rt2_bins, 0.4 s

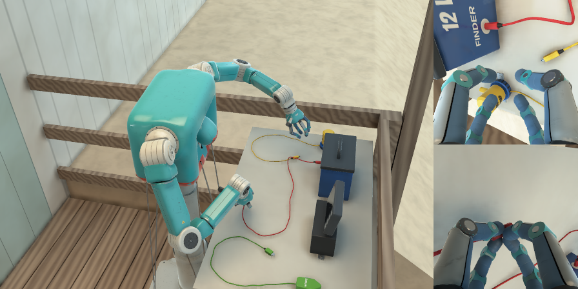R 278 -28 56, 2 53 -85, 75 56 37, 3, tips 0 -12 120, 5 0 116, 0 4 116, -14 0 122. L 485 356 155, 49 -7 -87, -71 -61 -35, 35, tips 0 24 123, 24 0 123, 0 -24 123, -24 0 123. Base. Camera 524 -1410 1395, -20 78 -60, 98 22 -4

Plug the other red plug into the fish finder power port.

0 147 126 132 128 128 71 255 128 128 128 128 128 128 128 128 128 128 128 128 128 128 128 128 128 128 185 128 128 128 128 128 128 128 128 128 128 128 128 128 128 128
